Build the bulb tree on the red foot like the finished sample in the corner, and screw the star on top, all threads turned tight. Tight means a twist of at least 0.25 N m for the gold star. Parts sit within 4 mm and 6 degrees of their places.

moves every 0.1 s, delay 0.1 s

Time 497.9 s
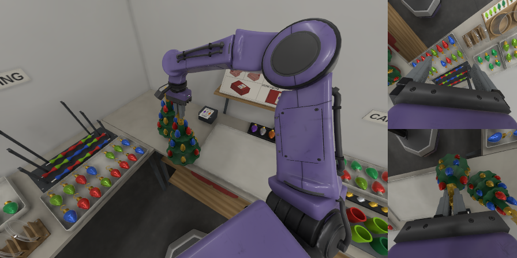C546 R486592363498600497416500554012e544516308 L363571277501600500404501473094e392522200 E472546

R502506501499506500500
hold
hold
hold
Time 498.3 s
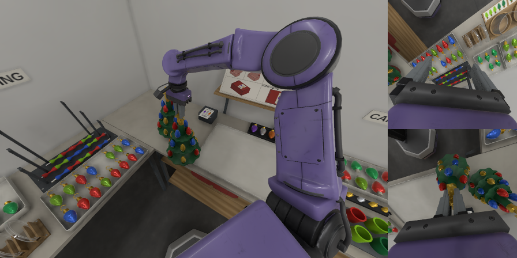C546 R486592363498600497418500558012e544515307 L363571277501600500404501473094e392522199 E472546

hold
R501506502
hold
R501505502500508500500
R501505503500518500500
R501505503500528500500
R501505503500533500500
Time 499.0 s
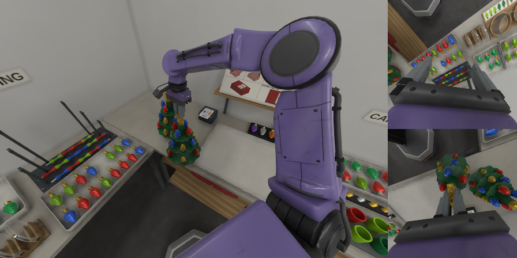C546 R486592363498600498426500567012e543515306 L363571277501600500404501473094e392522200 E472546

R501505503500536500500
R501505502500537500500
R501505502500537500500
R501505502500537500500
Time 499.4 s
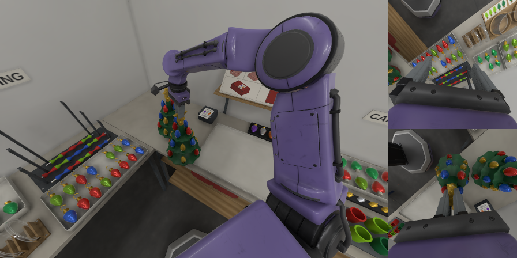C546 R486592363497600499451500587012e540513304 L363571277501600500404501473094e392522200 E472546

R501505502500537500500
R502505502500537500500
R502505502500537500500
R502505502500538500500
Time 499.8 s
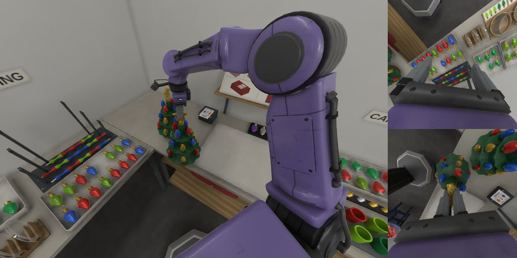C546 R486592363497600500490500600012e535512299 L363571277501600500404501473094e392522199 E472546

R502505502500538500500
R502505502500538500500
R502505502500537500500
R502505502500537500500
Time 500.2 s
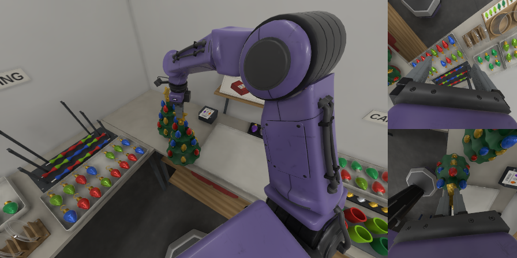C546 R486592363497600501528500596012e530512296 L363571277501600500404501473094e392522199 E472546

R502505501500531500500
R502505501500522500500
R500501501500494500500
hold
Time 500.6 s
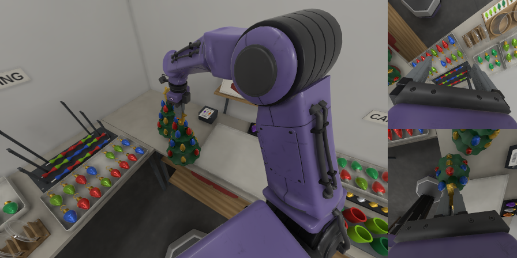C546 R486592363497600502548500588012e528512294 L363571277501600500404501473094e392522199 E472546

hold
hold
hold
hold
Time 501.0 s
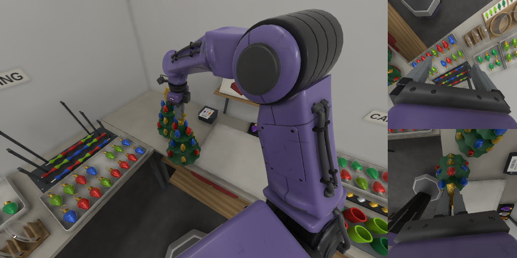C546 R485592363497600501539500592012e528512294 L363571277501600500404501473094e392522199 E472546

hold
hold
R500502501
R500503501
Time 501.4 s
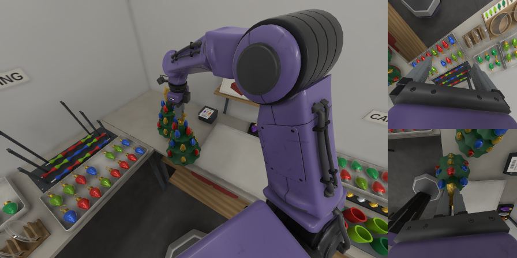C546 R485592363497600501539500592012e528512294 L363571277501600500404501473094e392522199 E472546

R500504502500504500500
R500505502500509500500
R500505502500513500500
R500505502500515500500
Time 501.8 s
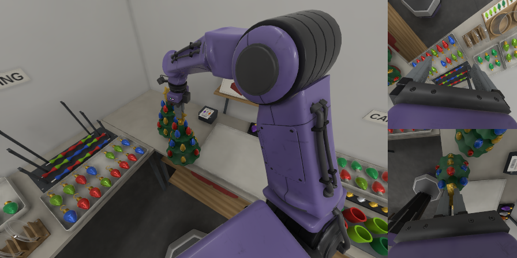C546 R485593364497600501543500590012e527512295 L363571277500600500404500473094e392522199 E472546

R500505502500514500500
R500505502500512500500
R500505502500510500500
hold
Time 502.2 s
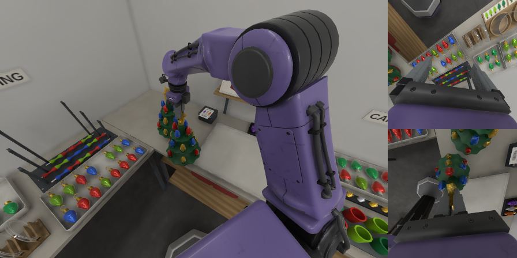C546 R485593364498600502552500586012e526512294 L363571277500600500404501473094e392522200 E472546

hold
hold
hold
Re495501498
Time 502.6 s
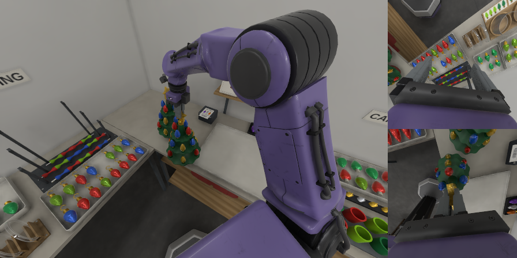C546 R485593364498600502553500585012e526512294 L363571277500600500404501473094e392522199 E472546

hold
hold
hold
hold
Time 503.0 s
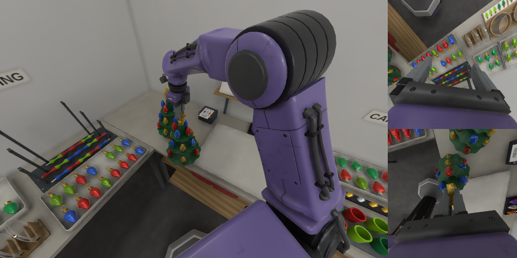C546 R485593364498600502553500585012e525512293 L363571277500600500404500473094e392522199 E472546

hold
hold
hold
hold
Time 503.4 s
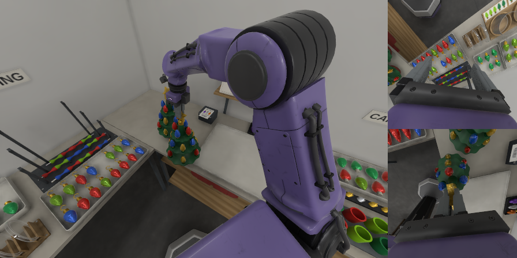C546 R485593364498600502554500584012e525512293 L363571277500600500404500473094e392522199 E472546

hold
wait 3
R501505502
R502505502500502500528
hold
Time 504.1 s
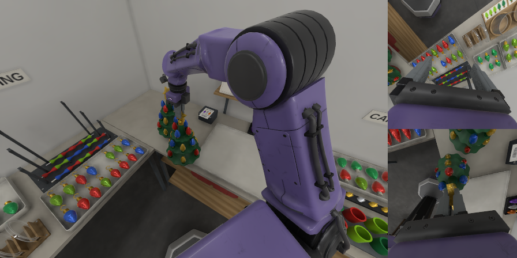C546 R485593364498600502554500584014e525512293 L363571277500600500404501473094e392522199 E472546

hold
hold
R501497500500501501515
R501491500
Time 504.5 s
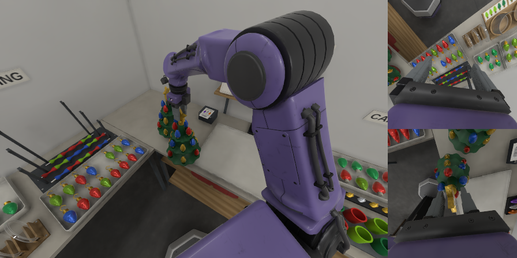C546 R486594364498600502555500584053e525512293 L363571277501600500404501473094e392522199 E472546

R500481500e498498493
R501463501e491497485
R504447501e486498479
R520445502e496494480
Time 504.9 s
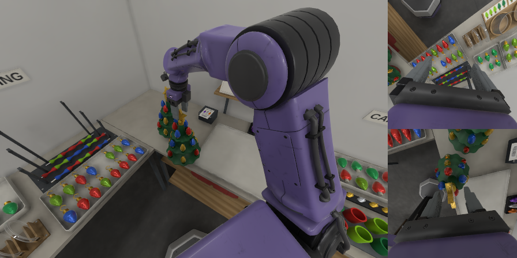C546 R486588364497600501555501583055e524511289 L363571277501600500404500473094e392522199 E472546

R540452504
R561469507
R574484510
R575494510
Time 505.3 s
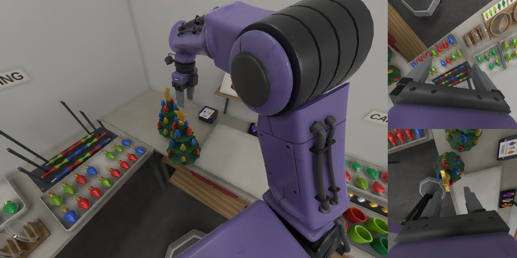C546 R498573365497600502555500583055e529508286 L363571277501600500404501473094e393522199 E472546

R568498509500500499500e518493497
R554500506e510496498
R540500504
R525500503
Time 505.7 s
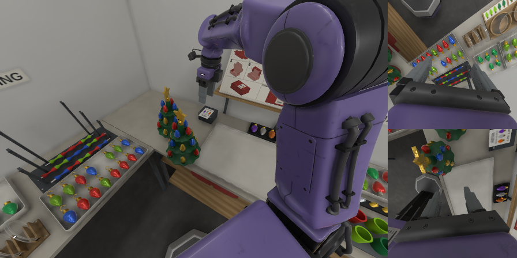C546 R518572368497600502555500583055e534506285 L363571277501600500404500473094e392522199 E472546

R515500502
hold
hold
R501500500
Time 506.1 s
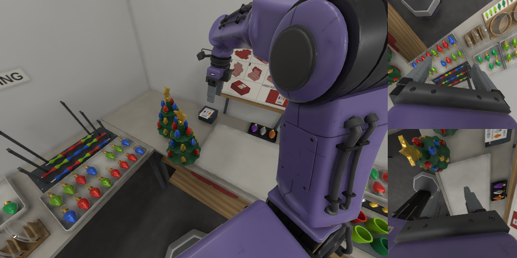C546 R523572368497600502555500583055e535506285 L363571277501600500404500473094e392522199 E472546

hold
hold
hold
hold
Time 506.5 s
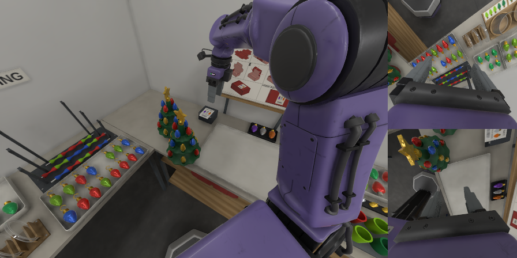C546 R523572368498600502555500583055e535506285 L363571277501600500404501473094e393522199 E472546

hold
hold
hold
hold
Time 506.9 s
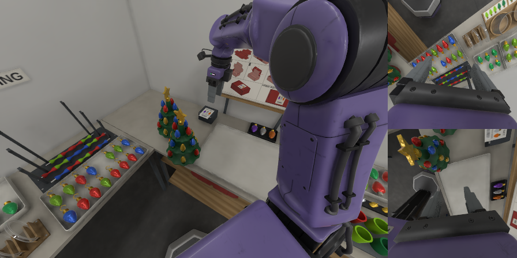C546 R523572368498600502555500583055e535506285 L363571277501600500404501473094e392522199 E472546

hold
hold
hold
hold
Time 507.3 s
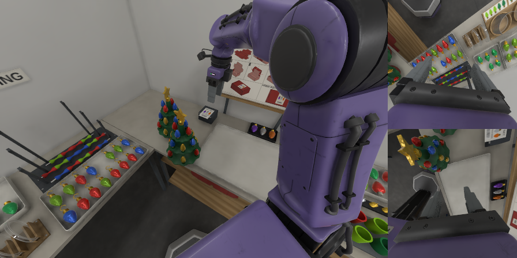C546 R523572368498600502555500583055e535506285 L363571277501600500404501473094e392522199 E472546

done
